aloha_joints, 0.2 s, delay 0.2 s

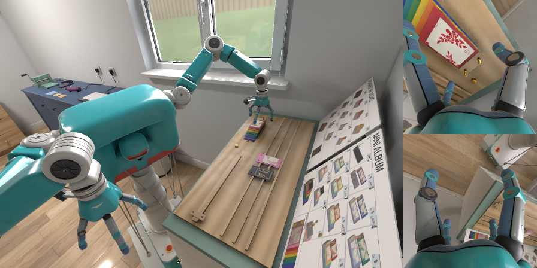R joints 87 45 -46 98 -84 116 162, 456 -163 208, -1 -1 -100, 0 100 -1, 126, tips 0 -73 123, 72 0 123, 0 72 123, -72 0 123. L joints 44 129 -77 103 121 -57 -1, 232 658 67, 0 0 -100, -94 -34 0, 101, tips 0 58 124, 96 0 108, 0 -57 124, -97 0 108. Torso joints 324. Base. Camera 814 -109 611, -70 44 -56, 60 79 -13
[0.761, 2.256, -1.338, 1.804, 2.119, -0.997, -0.014, 0.80, 0.000, 0.058, 0.124, 0.096, 0.000, 0.108, 0.000, -0.057, 0.124, -0.097, 0.000, 0.108, 1.524, 0.793, -0.802, 1.705, -1.474, 2.017, 2.822, 1.00, 0.000, -0.073, 0.123, 0.072, 0.000, 0.123, 0.000, 0.072, 0.123, -0.072, 0.000, 0.123, 0.324, 0.000, 0.000, 0.000]

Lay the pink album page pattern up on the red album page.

[0.778, 2.202, -1.174, 1.875, 2.032, -1.097, 0.051, 0.87, 0.000, 0.061, 0.123, 0.096, 0.000, 0.109, 0.000, -0.062, 0.123, -0.096, 0.000, 0.108, 1.524, 0.793, -0.802, 1.705, -1.474, 2.016, 2.822, 1.00, 0.000, -0.073, 0.123, 0.072, 0.000, 0.123, 0.000, 0.072, 0.123, -0.072, 0.000, 0.123, 0.324, 0.000, 0.000, 0.000]
